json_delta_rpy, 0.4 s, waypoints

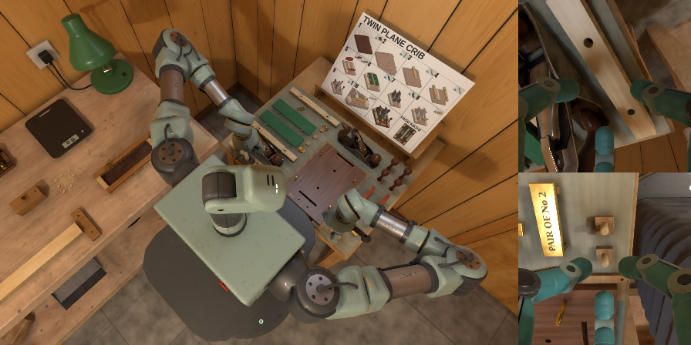R 308 -159 61, -1 -1 -100, -86 51 0, 28, tips 0 -21 147, 20 11 147, -19 11 147. L 312 252 63, 12 0 -99, -99 0 -12, 50, tips 0 33 147, 28 -17 147, -28 -17 147. Base. Camera -53 -159 1153, 28 27 -92, 70 -72 0

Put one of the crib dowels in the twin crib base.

{"right": {"position": {"x": -0.3, "y": 0.5, "z": -9.0}, "rotation": {"roll": 0.3, "pitch": -0.3, "yaw": 0.0}, "grip": 0.14, "thumb": {"thumb_x": 0.0, "thumb_y": 0.7, "thumb_z": 0.0}, "index": {"index_x": -2.5, "index_y": -0.7, "index_z": -0.3}, "middle": {"middle_x": 2.5, "middle_y": -0.6, "middle_z": -0.3}}, "left": {"thumb": {"thumb_x": 0.0, "thumb_y": 0.2, "thumb_z": 0.0}, "index": {"index_x": 0.1, "index_y": -0.4, "index_z": -0.6}, "middle": {"middle_x": -0.1, "middle_y": -0.4, "middle_z": -0.6}}}
